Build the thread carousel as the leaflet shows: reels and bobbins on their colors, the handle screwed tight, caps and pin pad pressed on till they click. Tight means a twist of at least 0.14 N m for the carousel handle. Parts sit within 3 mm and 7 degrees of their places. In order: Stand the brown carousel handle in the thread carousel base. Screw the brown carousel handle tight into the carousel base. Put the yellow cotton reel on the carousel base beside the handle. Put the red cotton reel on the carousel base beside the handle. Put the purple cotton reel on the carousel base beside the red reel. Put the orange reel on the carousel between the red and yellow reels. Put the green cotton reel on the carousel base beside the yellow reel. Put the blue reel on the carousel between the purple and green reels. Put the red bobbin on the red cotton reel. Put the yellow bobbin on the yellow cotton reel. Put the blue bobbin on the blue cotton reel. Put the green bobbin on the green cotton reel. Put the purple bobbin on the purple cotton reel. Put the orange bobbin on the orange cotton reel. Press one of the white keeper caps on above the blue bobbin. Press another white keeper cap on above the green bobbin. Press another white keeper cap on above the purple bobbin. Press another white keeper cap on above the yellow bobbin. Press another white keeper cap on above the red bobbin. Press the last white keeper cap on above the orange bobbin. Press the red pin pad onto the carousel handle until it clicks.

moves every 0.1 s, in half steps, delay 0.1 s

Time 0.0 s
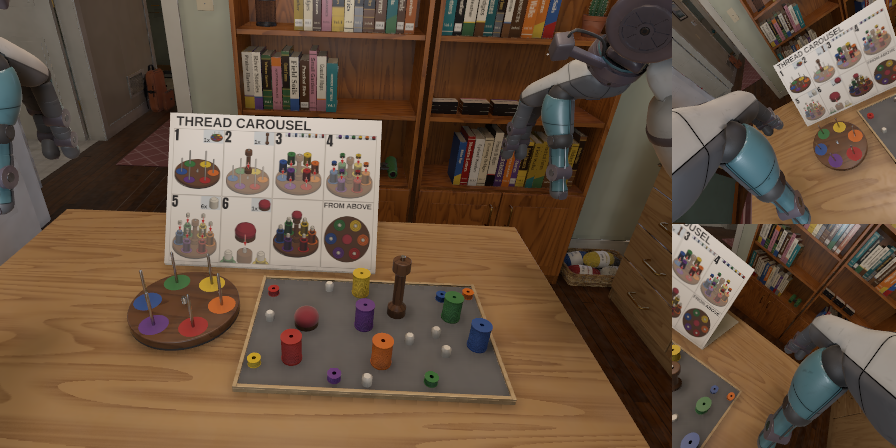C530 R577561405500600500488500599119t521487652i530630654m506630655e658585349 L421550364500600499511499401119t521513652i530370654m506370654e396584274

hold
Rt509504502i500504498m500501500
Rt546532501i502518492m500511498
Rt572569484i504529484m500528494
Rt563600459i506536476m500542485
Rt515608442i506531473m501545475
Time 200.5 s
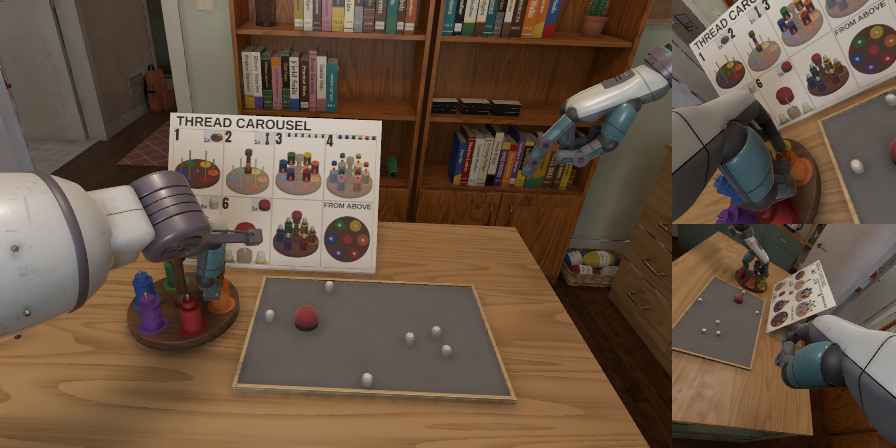C530 R602568417500600500404500528000t544596617i540636650m508550580e691550330 L455615398498599512515512402007t524463633i527426636m509444579e393544272

Lt500501500i500499500
Lt500501500i500499500
Lt500503500i500497500
Lt500507500i499491499m500500504
Lt500505500i499493500m500500507
Lt500502500i499495500m500502509
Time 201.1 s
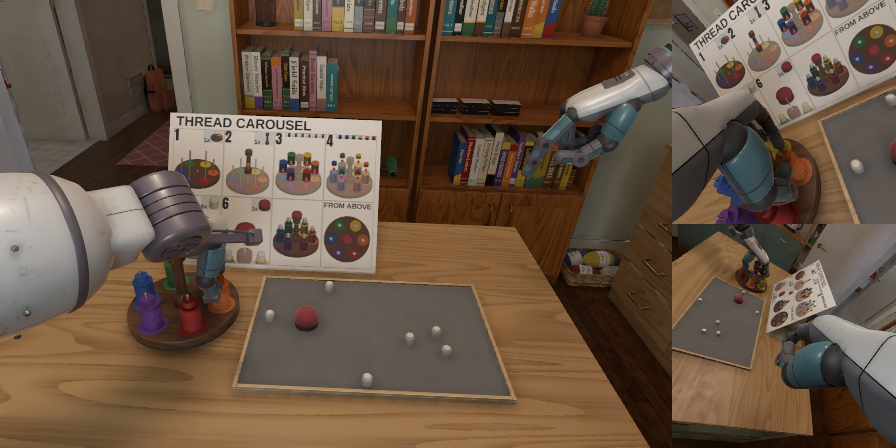C530 R602568417500600500404500528000t544596617i540636650m508550580e691550330 L455615398498599512515512402017t524469633i526418635m509445582e393544272

Lt500498500m500501509
Lm500500507
Lt500498500
hold
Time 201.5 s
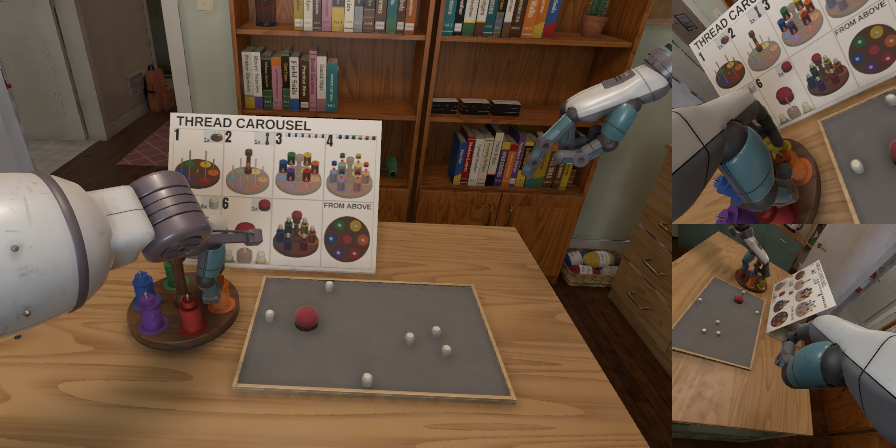C530 R602568417500600500404500528000t544596617i540636650m508550580e691550330 L455615398498599512515512402015t524467633i526417636m509446592e393544272

hold
L500488500t500497500i500503500m500500501
L503478500t500499499i500502499
L508476497500496500500t500497499i500504498m500500498
L515484495499492499500t500499500i500501500m499500500
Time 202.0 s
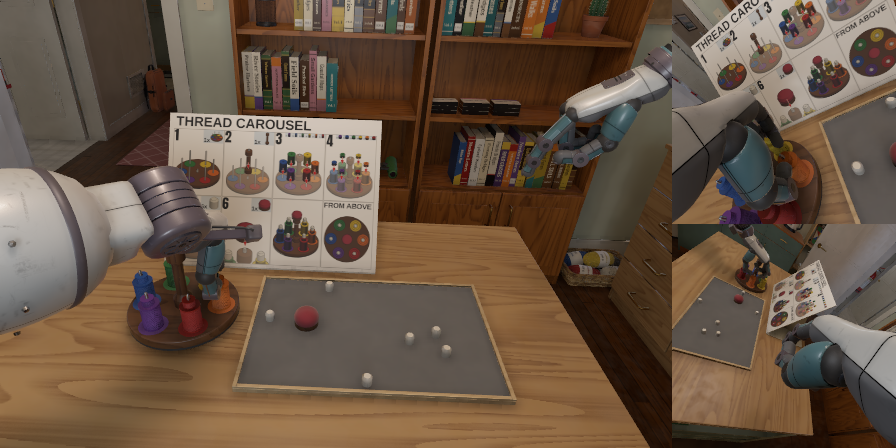C530 R602568417500600500404500528000t544596617i540636650m508550580e691550330 L455613398498599512515512402013t524465633i526419635m509446593e393544272

L528494493496486499500t500501500i500501500
L541504492493480499500t500498500i500503500m500500499
L556512490491474497500t500501500i500500501m500500501e529480557
L563518488490470496500t500498500i500502500m500499500e533478564
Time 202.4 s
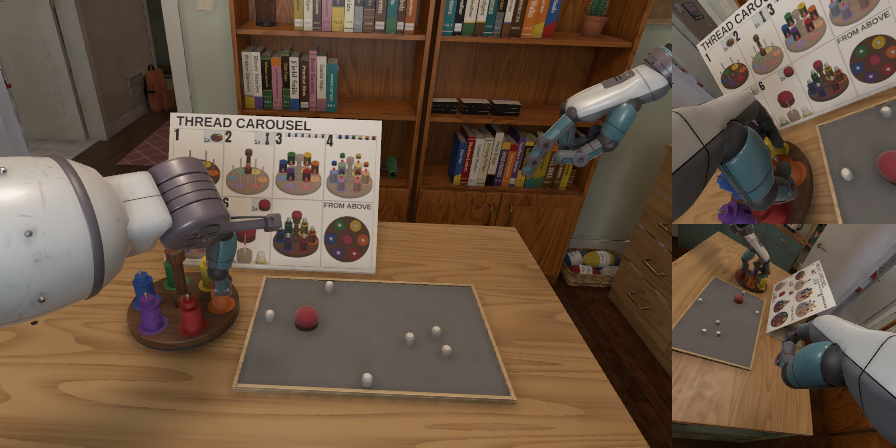C530 R602568417500600500404500528000t544596617i540636650m508550580e691550330 L461612396499600508526509404010t524464633i526421635m508446592e397541279

L562520487491472497500t500500501i500498500m500500501
L553524487490474499500
L541526489493480499500m500500501
L531526493493486499500
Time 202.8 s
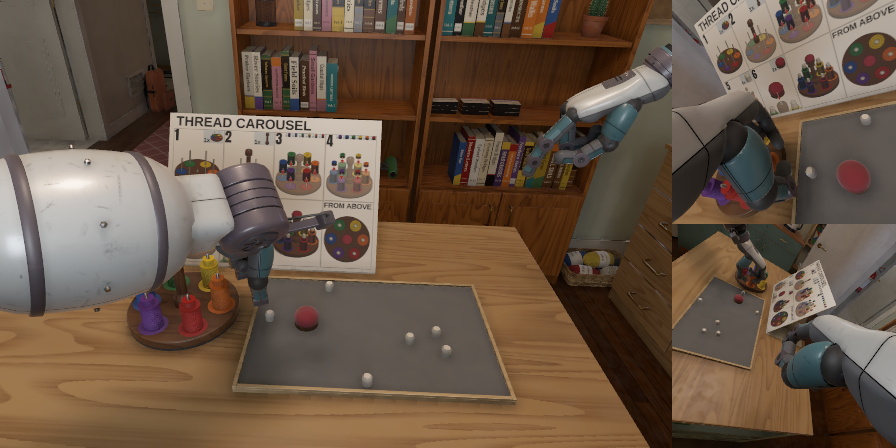C530 R602568417500600500404500528000t544596617i540636650m508550580e691550330 L472615394500600503543503410010t524464633i526420635m508446592e402540288

L517526497496492499500
L506522500
L500516500
hold
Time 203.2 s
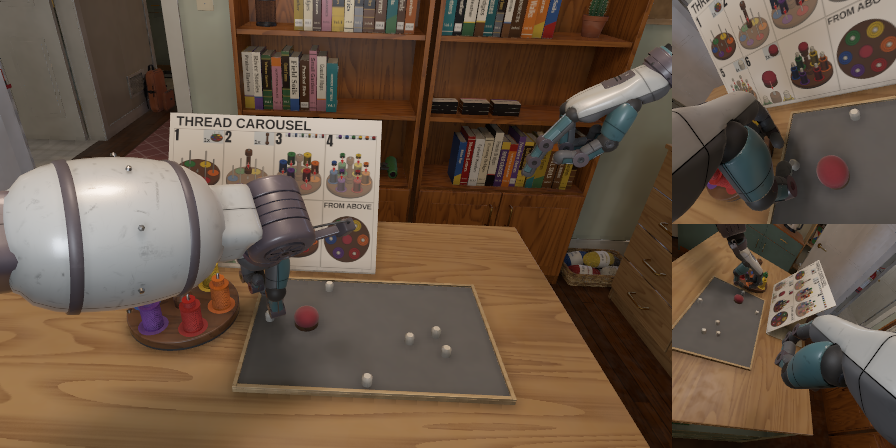C530 R602568417500600500404500528000t544596617i540636650m508550580e691550330 L476621393500600500549500413011t524464634i526419635m508446593e405541293

hold
hold
L500508500e501498501
L500518500e503502506
L501524501e503508506
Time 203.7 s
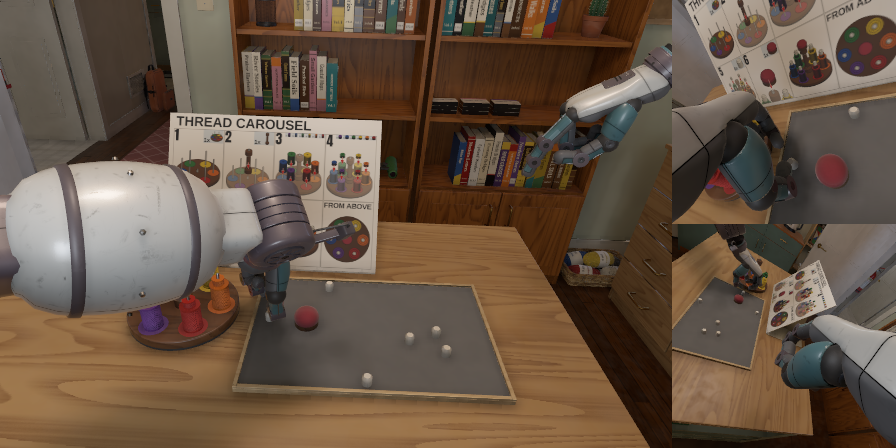C530 R602568417500600500404500528000t544596617i540636650m508550580e691550330 L476622393500600500549500413011t524464634i526419635m508446593e405541294

L501526501e503506506
L499528499
L499518501t500498499i500501500
L500510500t500495499i500504500
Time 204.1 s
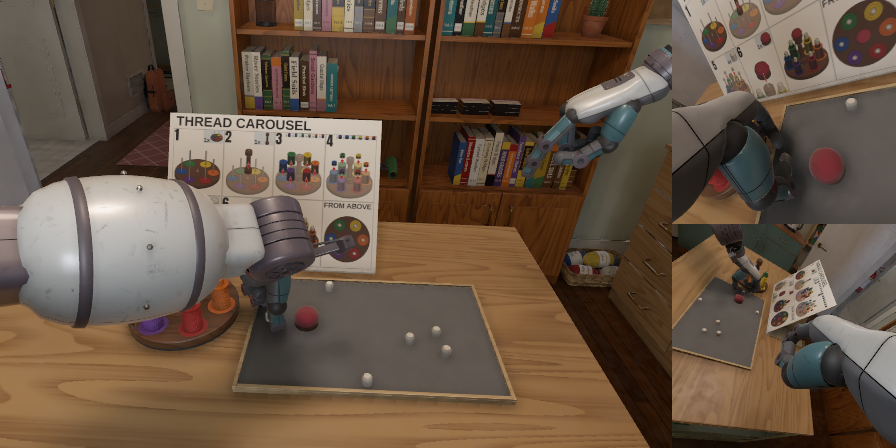C530 R602568417500600500404500528000t544596617i540636650m508550580e691551330 L476627393500600500549500413011t524464634i526419635m508446593e405543295

L501508499t500495500
L500504500i500505500
Li501505500
Lt500498500
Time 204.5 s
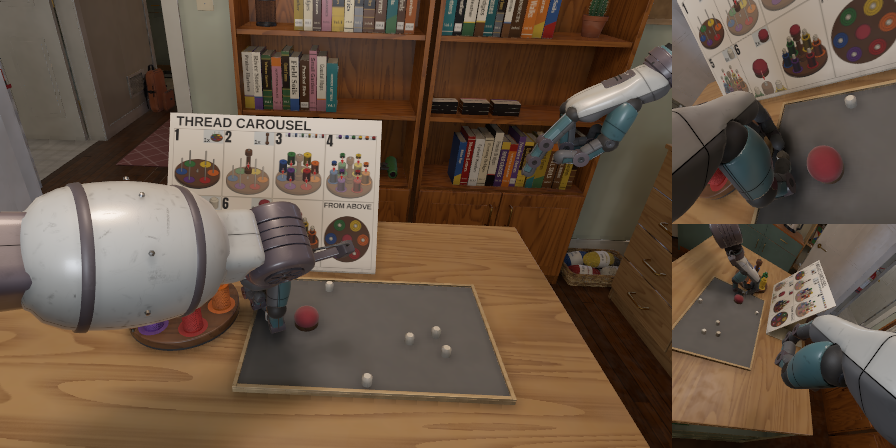C530 R602568417500600500404500528000t544596617i540636650m508550580e691551330 L476629393500600500549500413004t524459634i526424635m508446593e405543295

Li501505500
Lt500500499i500501500
Lt500498498i500503498m500500497
Lt501495497i501505497m500501496
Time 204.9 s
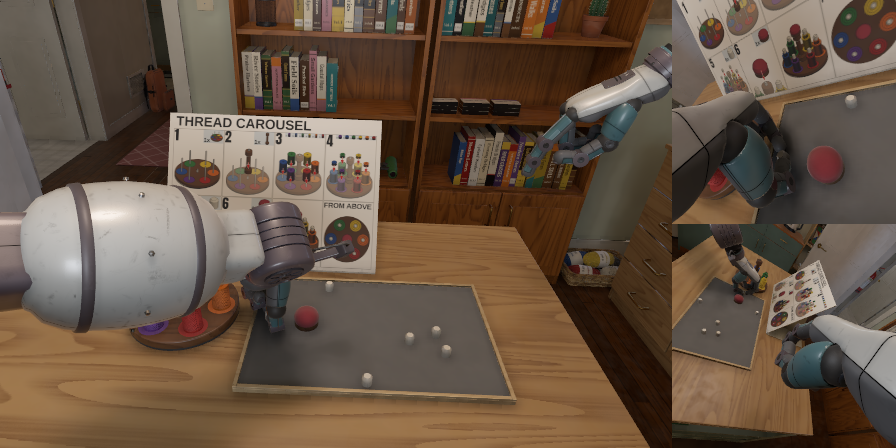C530 R602568417500600500404500528000t544596617i540636650m508550580e691551330 L476629393500600500549500413002t524459633i527427636m508446593e405543295

Lt501494497
Lt501493498i501506498m500500496
Lm500500496
Lm500500496
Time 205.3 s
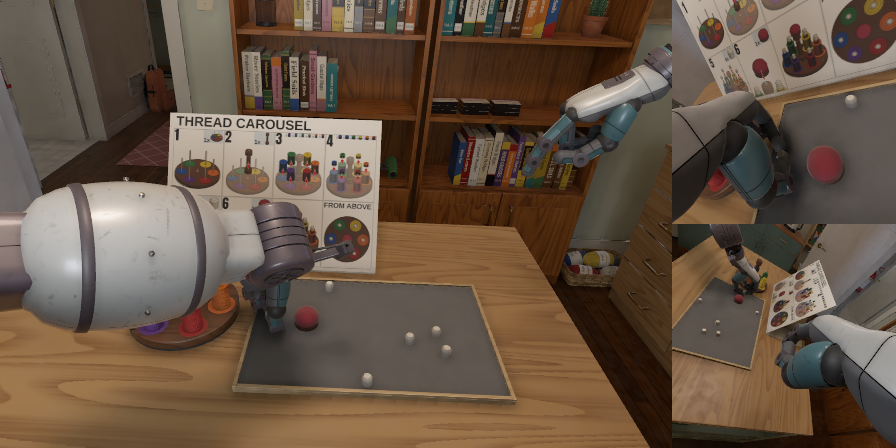C530 R602568417500600500404500528000t544596617i540636650m508550580e691551330 L476629393500600500549500413000t524458633i527428635m508446588e405543295

Lm500500496
Li501506497m500500496
L500498500
L500486500m501500496
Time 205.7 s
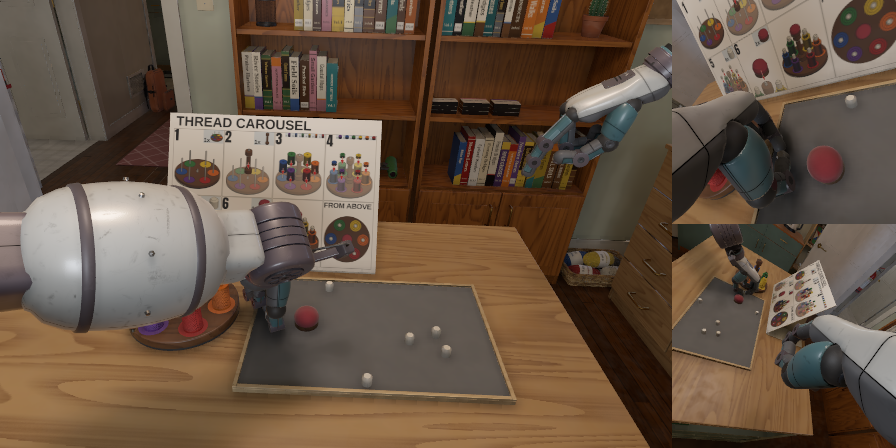C530 R602568417500600500404500528000t544596617i540636650m508550580e691551330 L476629393500600500549500413000t524458633i527428635m508446583e405543295

L500470500
L500448500
L497432500m500498499e498468487
L489422500500498500500e497464483
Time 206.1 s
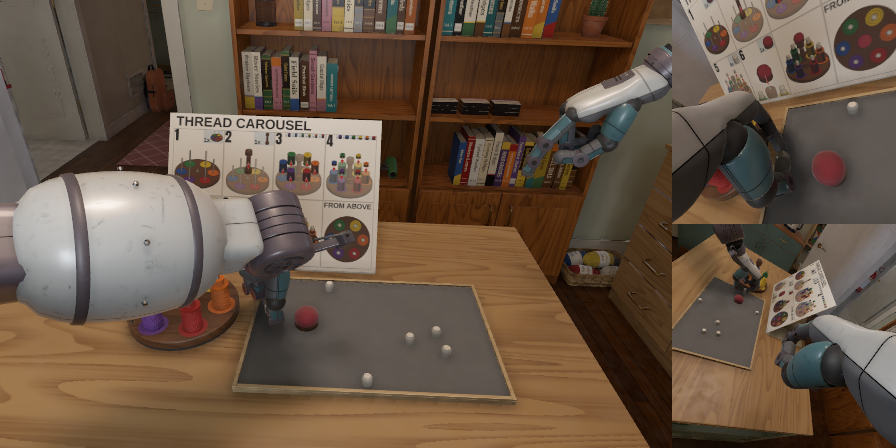C530 R602568417500600500404500528000t544596617i540636650m508550580e691551330 L476621393500600500549500413000t524458633i527428635m509446579e405540293

L475420501500494500500e494466478
L456426503500490500500
L437430506499488501500
L420440507499486501500
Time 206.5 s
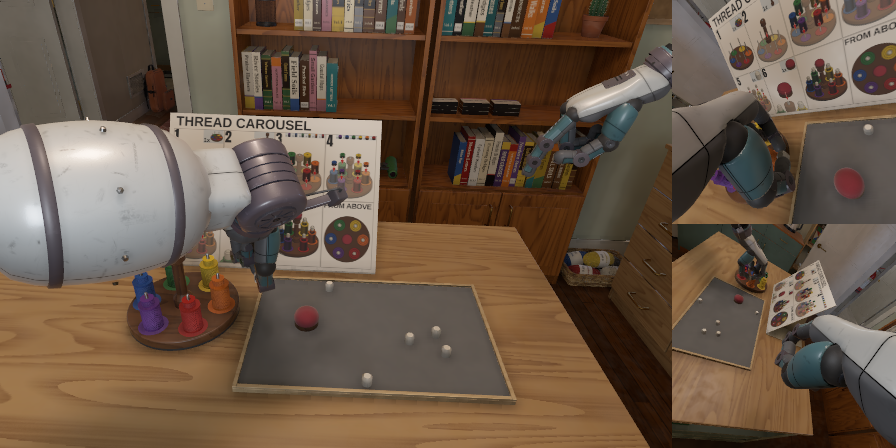C530 R602568417500600500404500528000t544596617i540636650m508550580e691550330 L470606393500600501553500415001t524458633i527428635m509444579e402535287

L408448507500484500500e483492462
L401458509500482500500e482494461
L398464509500480500500e485498467
L398474509499480501500e485502469
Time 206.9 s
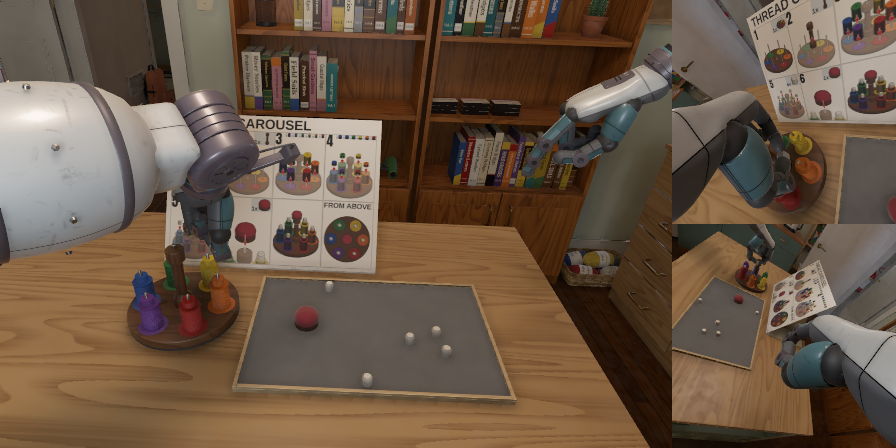C530 R602568417500600500404500528000t544596617i540636650m508550580e691550330 L451595395501600500563500422001t524458633i527428635m509444579e398534279

L401486509499480501500e486506474
L411500507501484501500e489508479
L424514505501486501500
L441528505501488501500
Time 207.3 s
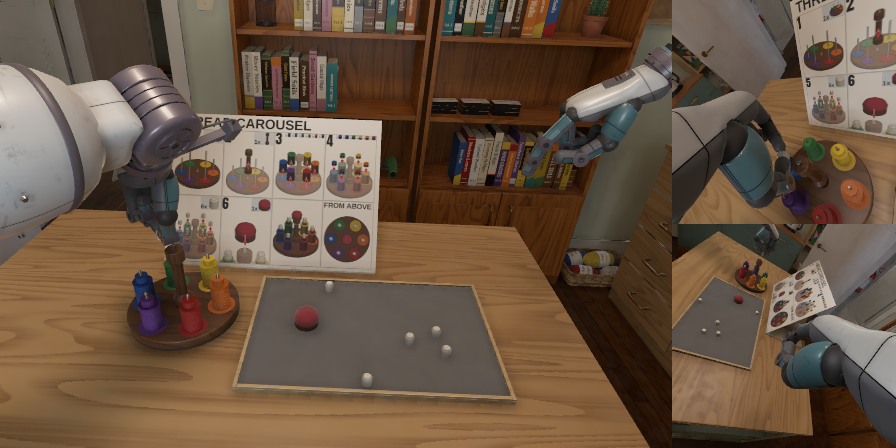C530 R602568417500600500404500528000t544596617i540636650m508550580e691550330 L431593397501600500572500431001t524458633i527428635m509444579e396536275

L458540504499492501500
L475550504499494501500
L487552502
L494544500e500506503
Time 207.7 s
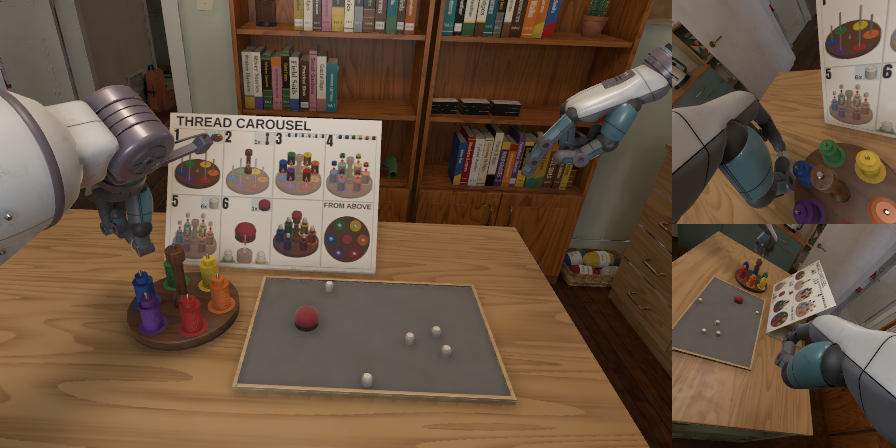C530 R602568417500600500404500528000t544596617i540636650m508550580e691550330 L424600397500600499576499435001t524458633i527428635m509444579e395539274

L497530500e500500500
Le500500500
hold
L501500501
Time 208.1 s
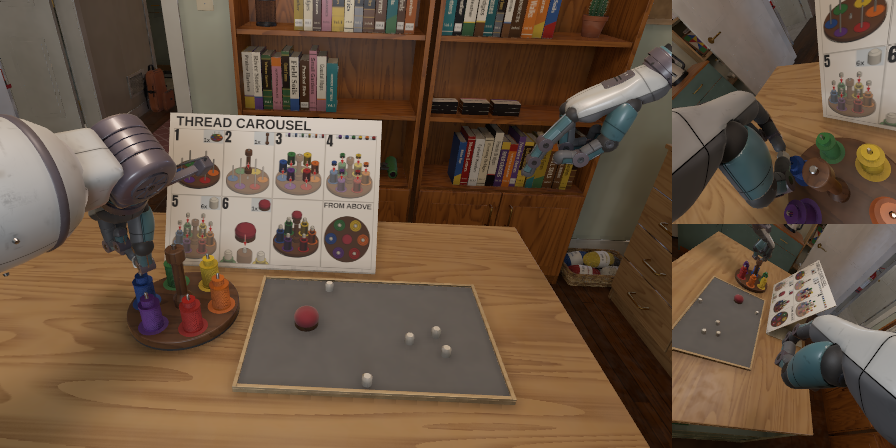C530 R602568417500600500404500528000t544596617i540636650m508550580e691550330 L423607397500600500576500435001t524458633i527428635m509444579e395540275

L500502500
hold
hold
L501502499
L500506497
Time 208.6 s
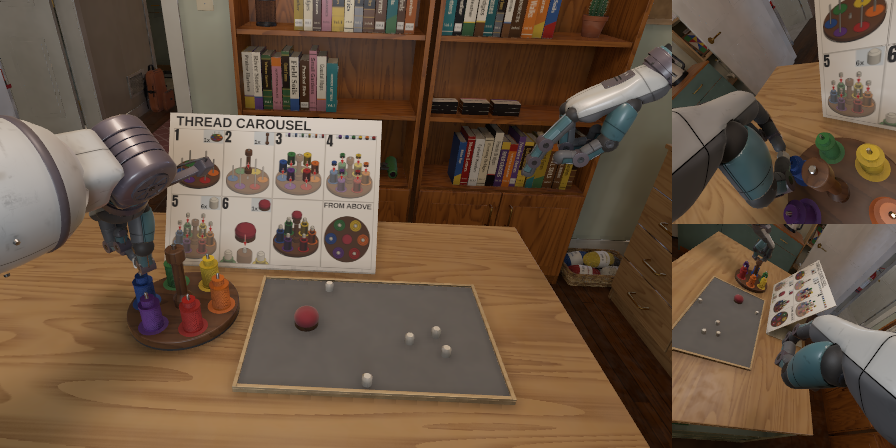C530 R602568417500600500404500528000t544596617i540636650m508550580e691550330 L423607397500600500576500435001t524458633i527428635m509444579e395540275

L500510497
L499512499
L500512500
L500512500
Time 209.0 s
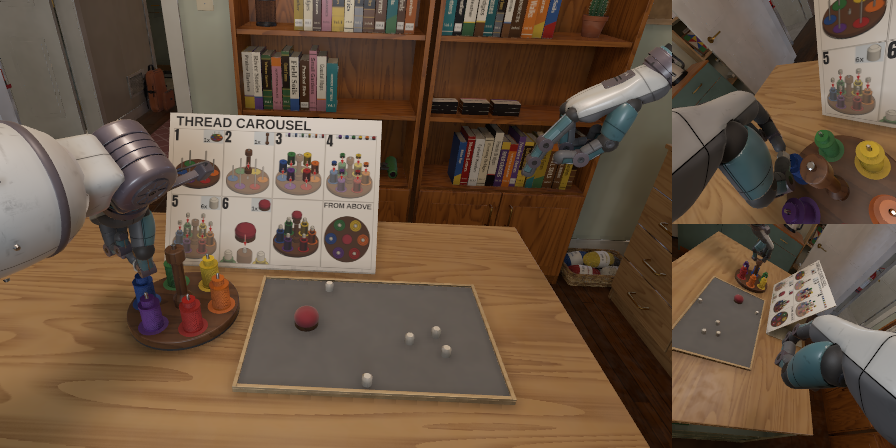C530 R602568417500600500404500528000t544596617i540636650m508550580e691550330 L423609397500600500576500435001t524458633i527428635m509444579e395541275

hold
hold
hold
L500506500t501493497i501507497
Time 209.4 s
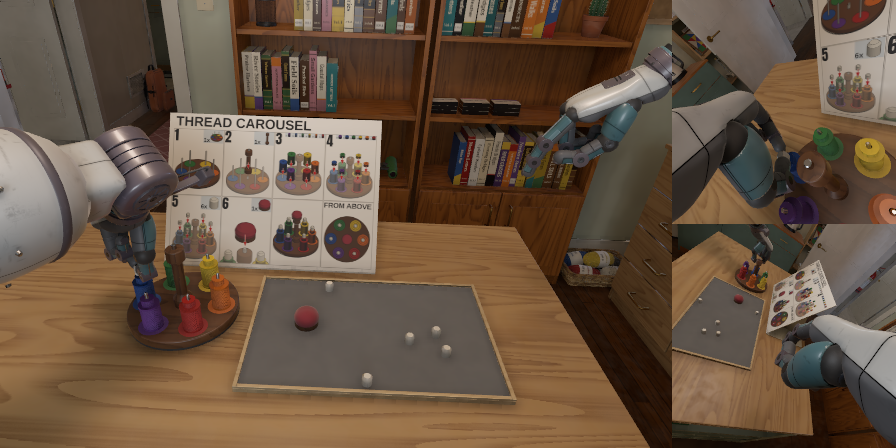C530 R602568417500600500404500528000t544596617i540636650m508550580e691550330 L423610397500600500576500435001t524458633i527428635m509444579e395541275

L500512500t501491496i501508496
L500516500
L500516500i502509496
L500516500500500500500
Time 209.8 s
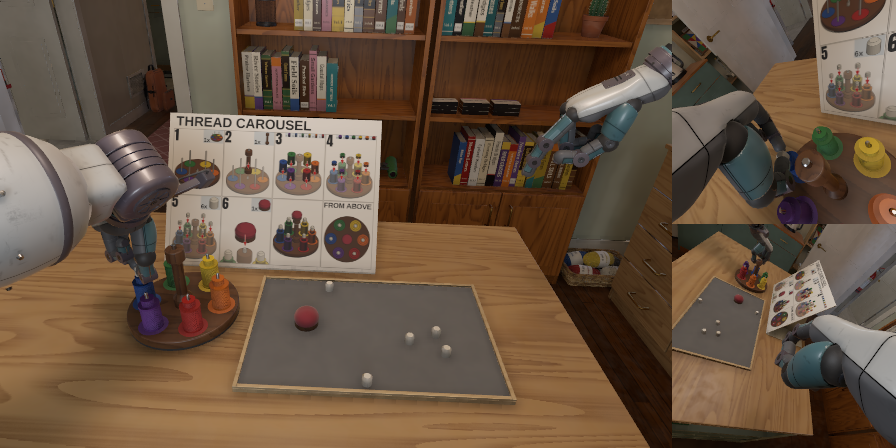C530 R602568417500600500404500528000t544596617i540636650m508550580e691550330 L423612397500600500576500435001t524457632i527428634m509444579e395542275

L500518500
hold
hold
L500508500
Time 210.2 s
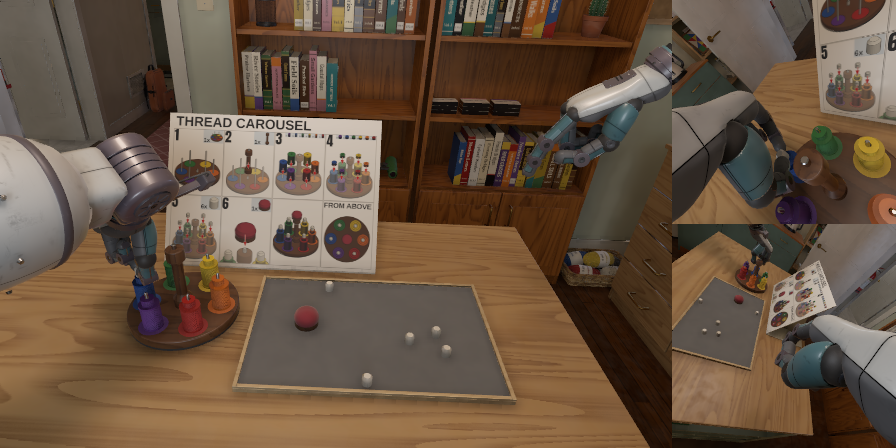C530 R602568417500600500404500528000t544596617i540636650m508550580e691550330 L423612397500600501576501435001t524457632i528428634m509444579e395542275

L500500500
L500496500
L500492500
hold
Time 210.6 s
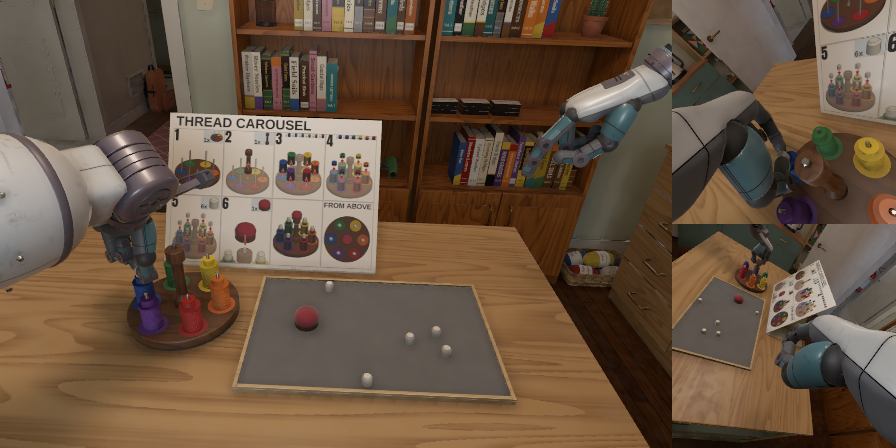C530 R602568417500600500404500528000t544596617i540636650m508550580e691550330 L423611397500600500576500435001t524457633i528428635m509444579e395542275

hold
Lt502490496i501509495
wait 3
L500496500
hold
hold
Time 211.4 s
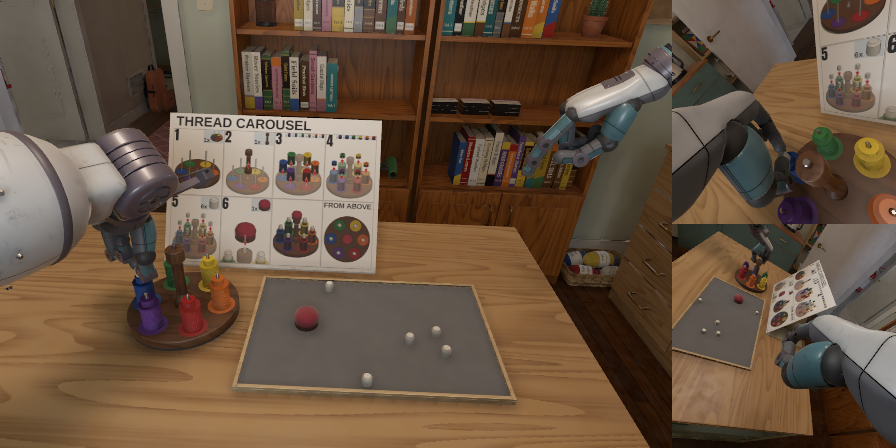C530 R602568417500600500404500528000t544596617i540636650m508550580e691550330 L423611397500600500576500435000t524457633i527429635m509444579e395542275

hold
hold
hold
L500496500
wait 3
L500496500
hold
hold
L500498500t501495498i501505498
Lt500499500i500501500
Lt500501500i500499500
L500500500
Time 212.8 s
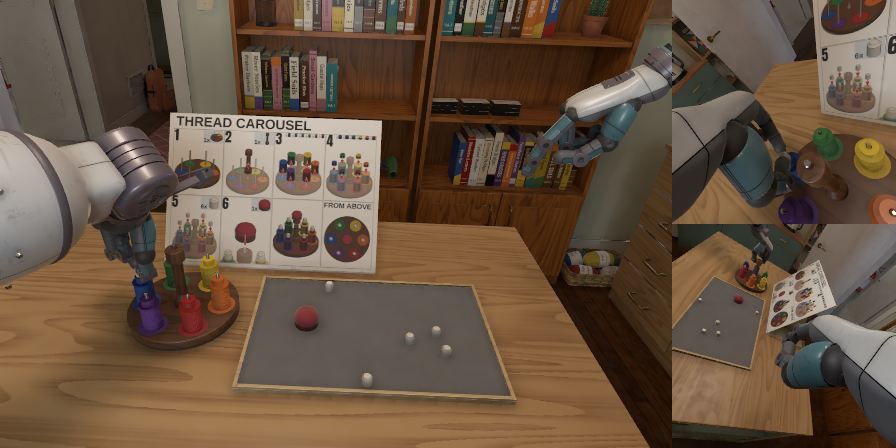C530 R602568417500600500404500528000t544596617i540636650m508550580e691550330 L423610397500600500576500435000t524457634i527429636m509444579e395542275

Lt500502500i500498500
Li500498500
Lt500505500i499494500m500500501
Lt500506500i499493500m500501506
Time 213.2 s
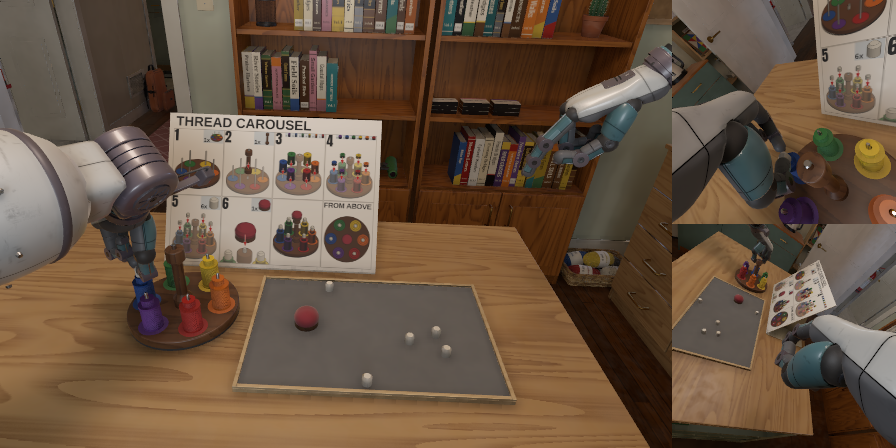C530 R602568417500600500404500528000t544596617i540636650m508550580e691550330 L423610397500600500576500435004t524460634i527426635m509444579e395542275

Li499494500m500502509
Lt500502500m499502509
Lm499500507
L500492500m500499505
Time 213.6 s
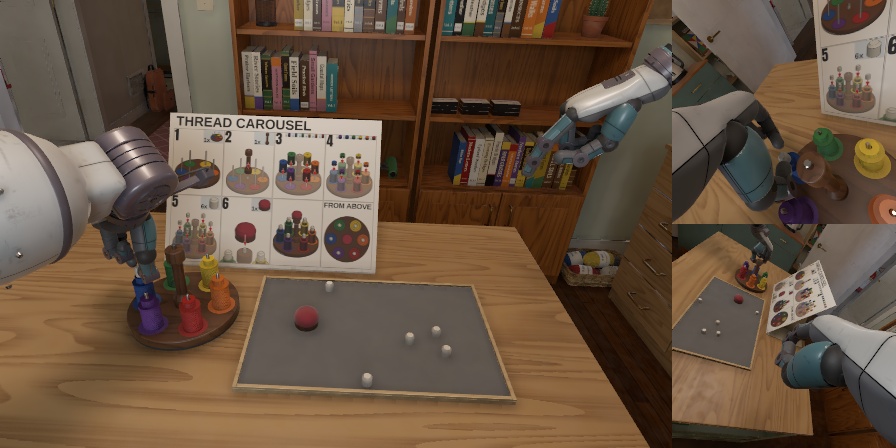C530 R602568417500600500404500528000t544596617i540636650m508550580e691550330 L423610397500600500576500435011t524464633i526420635m508446589e395542275

L500476500m500499503e501488499
L501458499e501482496
L503442500m500500501e503478497
L513440501e504480501
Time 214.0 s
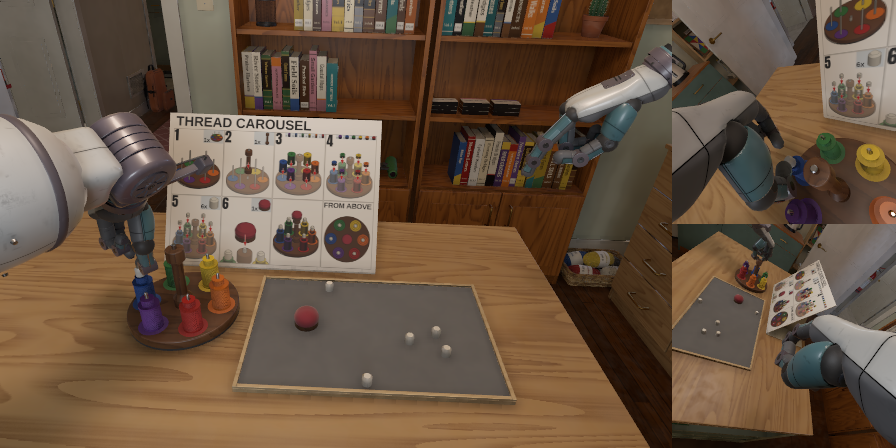C530 R602568417500600500404500528000t544596617i540636650m508550580e691550330 L423603397500600500576500435011t524464633i526420635m509445592e395539274

L526446505e509478511
L543460510500498500500e515478525
L563470515500496500500e524474542
L583486517e529478551
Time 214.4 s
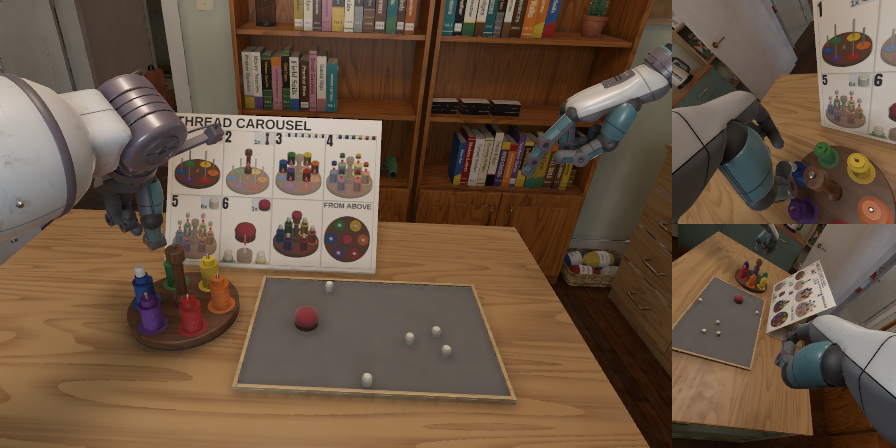C530 R602568417500600500404500528000t544596617i540636650m508550580e691550330 L431594399500600501577500436011t524464633i526420635m509446593e398534278

L598500521499496501500e538480565
L607512523500496500500e545486575
L608520525500494500500e548486575
L607528523e552490576
